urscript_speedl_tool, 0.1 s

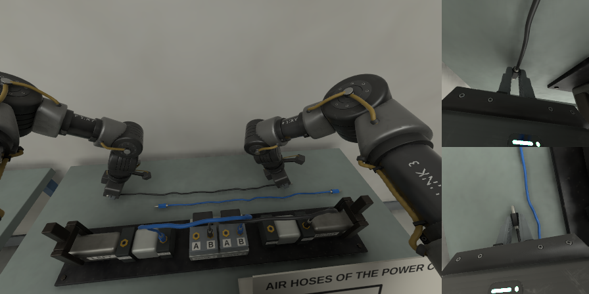R 247 586 402, 49 87 4, 9 -1 -100, 16. L -393 586 353, -49 87 -3, 6 -1 -100, 16. Base. Camera 616, 0 70 72, 100 0 0

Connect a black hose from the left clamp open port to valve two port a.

speedl(in_tool([0.102, 0.008, -0.219, -0.04, -0.53, -0.69]), a=5) # right
rq_move(255) # right
speedl(in_tool([-0.103, 0.003, -0.212, -0.02, 0.51, 0.68]), a=5) # left
rq_move(255) # left
set_base([0.000, 0.000, 0.00])
